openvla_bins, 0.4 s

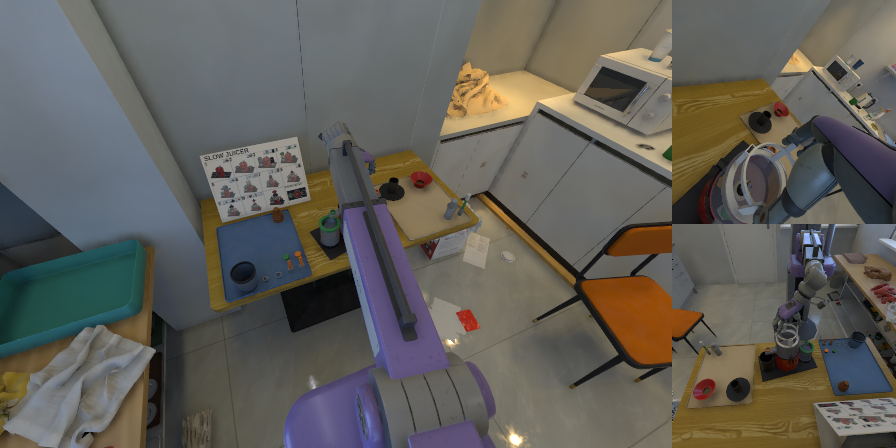R 75 -182 993, -1 66 75, 77 -47 42, 92, tips 16 -9 121, 21 93 122, 4 104 122, -12 89 119, -28 90 104. Base. Head -20 49. Camera 1672, 0 -66 -75

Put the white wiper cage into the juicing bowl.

126 148 149 128 128 128 210 128 128 128 128 128 128 128 128 128 128 128 128 128 128 128 128 128 128 128 128
